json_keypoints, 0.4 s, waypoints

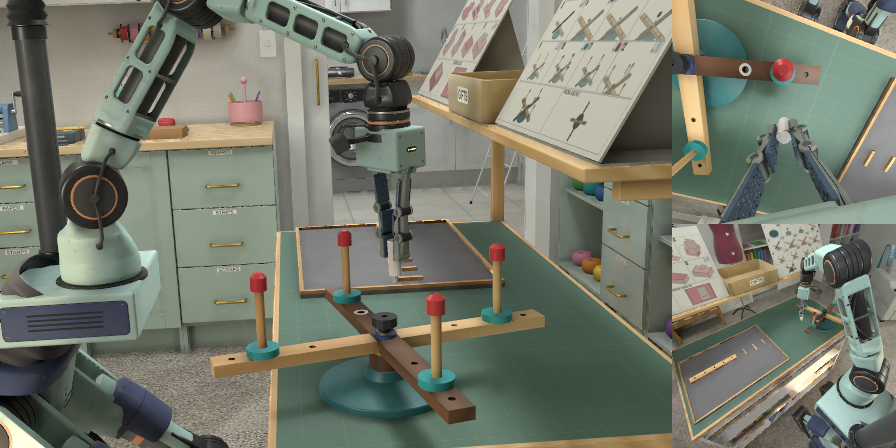R 507 -149 895, 2 2 -100, -53 85 0, 18. Base. Camera 336 -1324 1204, 7 97 -22, 100 -8 -4
{"arm": {"points": [504.2, -151.5, 1015.0, 517.2, -165.5, 895.0, 496.8, -133.0, 895.2]}, "base": [0.0, 0.0, 0.000]}

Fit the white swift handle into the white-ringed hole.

{"arm": {"points": [455.7, -224.8, 1010.7, 463.4, -235.4, 890.6, 448.5, -212.3, 890.8]}, "base": [0.0, -0.1, 0.000]}
